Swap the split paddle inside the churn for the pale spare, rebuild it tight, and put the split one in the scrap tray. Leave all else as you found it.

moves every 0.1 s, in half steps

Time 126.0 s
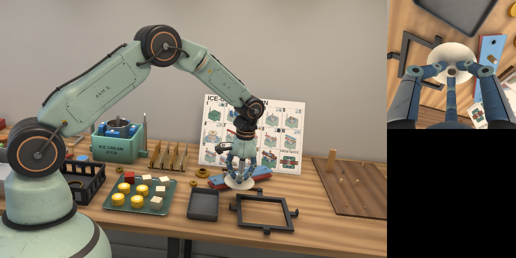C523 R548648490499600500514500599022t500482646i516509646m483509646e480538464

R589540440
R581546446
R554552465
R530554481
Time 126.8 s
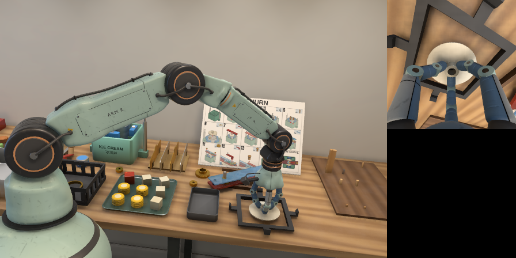C523 R566665478499600500514500599022t500481646i516509646m482509646e494558459

Rt500497500i503501500m497502500
R499500502t500495500i504502500m496503500
Rt500493500i506504500m495503500
Rt500495500m497502500
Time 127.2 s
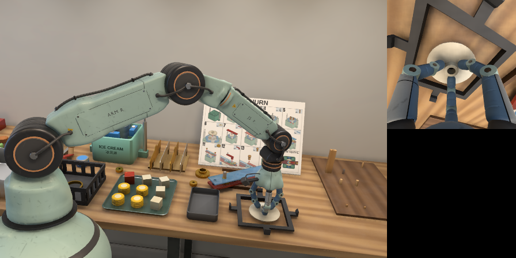C523 R566666478500600500514500599032t500476646i520511647m478512646e494557459

Ri503502500
hold
R500498500
R500488500
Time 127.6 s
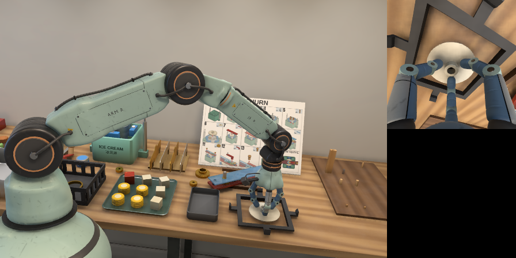C523 R566665478500600500514500599037t500473646i523513647m477513646e494557459

R499474502
R492456503
R482446511500498500500t500503500i497499500m502499500
R461452527500494500500t500502500i496498499m504498499
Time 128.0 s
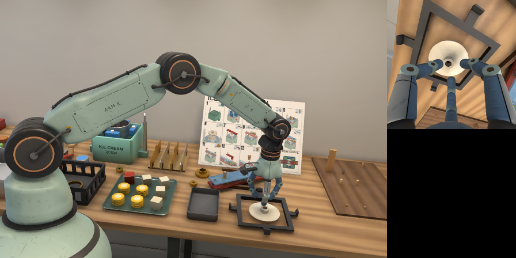C523 R563655480500600501513499599035t500475646i522513647m478513646e491551459

R437464543500492500500t500502500i498499500m502499500
R418466556500492500500t500502499i496497498m504498498
R408466561499490502500t500499500i501500500m499501500
R404464565500490503500t500503500i496498499m504498499
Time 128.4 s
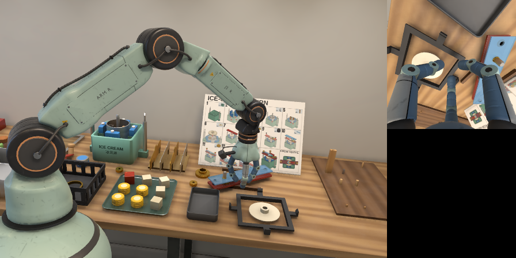C523 R545648492500600500506500600030t500476646i520511646m480511645e479537465

R402464568500490503500t500506498i492496497m508496497
R400464567499488502500t500509497i489494495m511494495
R401466565500488500500t500497501i504502502m496502502
R404466565502490501500
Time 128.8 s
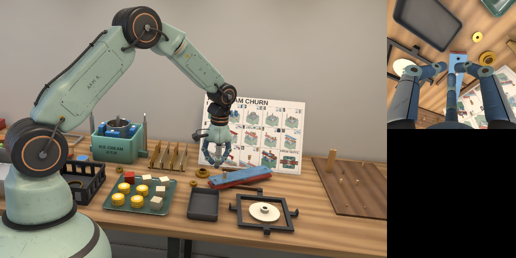C523 R523640507500600500498500600021t500480645i515509644m485509644e464526470

R404464565500490503500
R404464565500490503500t500498501
R404466565500490503500
R401464565502490501500
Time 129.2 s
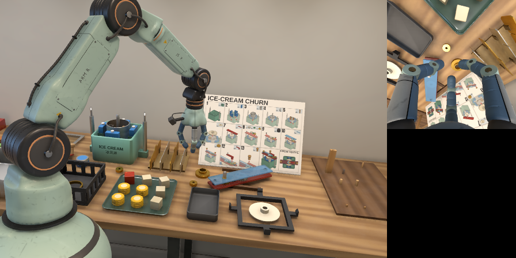C523 R502632522500600500490500600032t500476647i520512647m480512647e451520473

R401464565500490500500
R403464567500488500500
R404466565500488503500
R403464567500490503500
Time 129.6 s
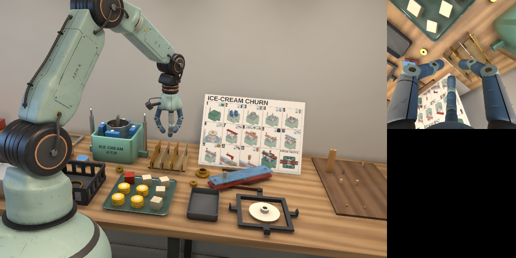C523 R481624536500600500482500598032t500476647i520512647m479512647e439516475

R404464565502490501500
R404466565502490501500
R403464567500490503500
R403466567499490502500
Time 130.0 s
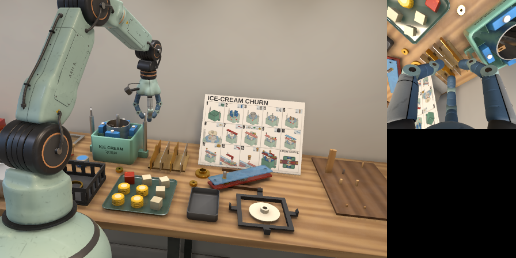C523 R459616551499600499474500597032t500476647i520512647m479512647e430515478

R402470568500488500500
R403480567502488501500
R403488564502490501500
R411492560502490501500
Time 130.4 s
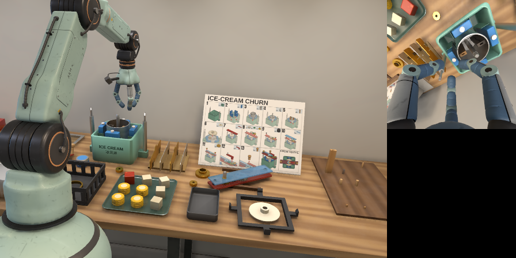C523 R438612566500600500466500594032t500476647i520512647m479512647e422519484

R423496552502492501500
R447498536500494503500
R469500521
R487500510
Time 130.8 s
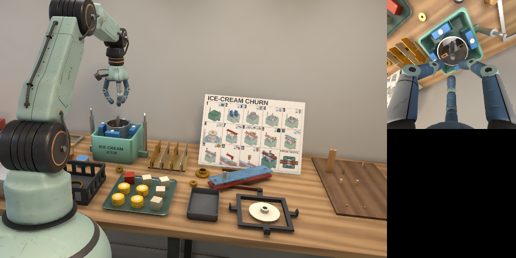C523 R427612573499600499463500593032t500476647i521512647m479512647e418523490

hold
R500500500
hold
R500502500
R502512501
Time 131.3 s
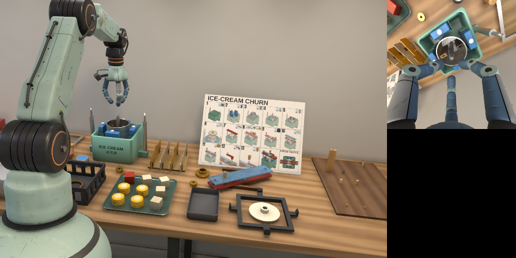C523 R427612573499600500463500593032t500476647i521512647m479512647e418523490

R502528501501498498500
R500550503
R499566502
R500556500
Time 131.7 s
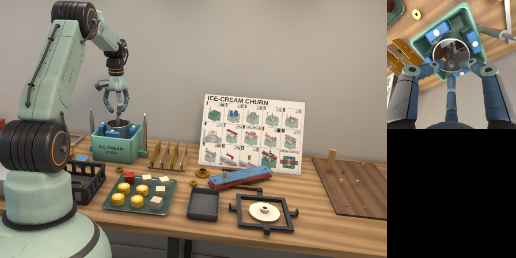C523 R427624573499600500462500593032t500476647i521512647m479512647e418526493

R500538500
R500518500
hold
R500500500
Rt500505500i495497500m504498500
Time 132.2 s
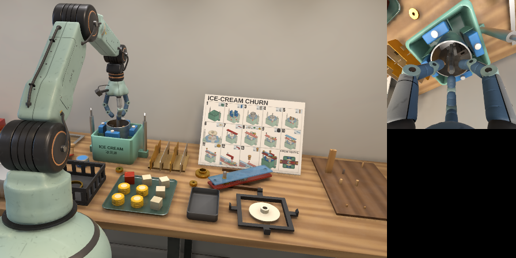C523 R427627573499600500462500593031t500476647i520512647m479512647e418528494

hold
Rt500505500i495497500m505497500
Rt500505500i495497500m505497500
Rt500505500i495497500m505497500
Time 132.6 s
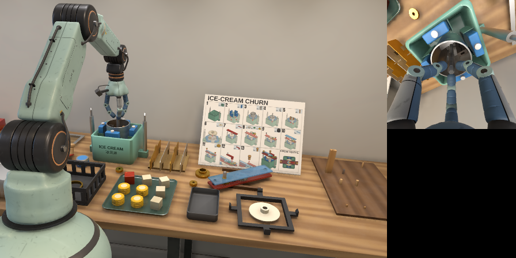C523 R427627573499600500462500593020t500482647i515509647m484509647e418528494

Rt500505500i495497500m505497500
Rt500505500i495497500m505497500
Rt500505500i495497500m505497500
Rt500500499i499499499m505497500
